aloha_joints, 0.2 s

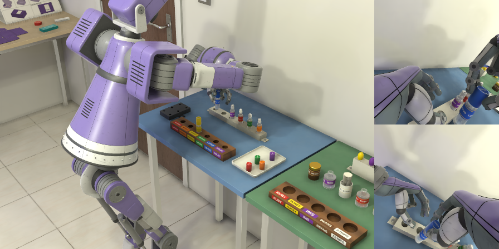R joints 94 20 -92 111 37 -93 96, 469 16 957, 0 -1 -100, 99 -11 1, 10, tips 20 35 124, 23 64 126, 6 57 123, -10 43 55. L joints 64 38 -64 73 126 -39 -13, 515 45 885, -33 -78 -53, -92 39 0, 34, tips 14 -22 124, 24 -72 125, 5 -72 125, -10 -42 61. Torso joints 479. Base. Camera -742 -1316 1868, 53 68 -51, 78 -63 -3
[1.111, 0.660, -1.120, 1.268, 2.198, -0.682, -0.235, 0.36, 0.014, -0.022, 0.124, 0.024, -0.072, 0.125, 0.005, -0.072, 0.125, -0.010, -0.042, 0.061, 1.648, 0.358, -1.604, 1.936, 0.644, -1.626, 1.682, 0.10, 0.020, 0.035, 0.124, 0.023, 0.064, 0.126, 0.006, 0.057, 0.123, -0.010, 0.043, 0.055, 0.479, 0.000, 0.000, 0.000]

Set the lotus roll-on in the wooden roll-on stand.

[1.109, 0.658, -1.119, 1.265, 2.198, -0.683, -0.237, 0.36, 0.014, -0.022, 0.124, 0.024, -0.071, 0.125, 0.006, -0.071, 0.125, -0.010, -0.041, 0.065, 1.658, 0.519, -1.661, 2.182, 0.610, -1.493, 1.540, 0.00, 0.019, 0.053, 0.117, 0.021, 0.047, 0.120, 0.006, 0.055, 0.122, -0.010, 0.043, 0.055, 0.479, 0.000, 0.000, 0.000]
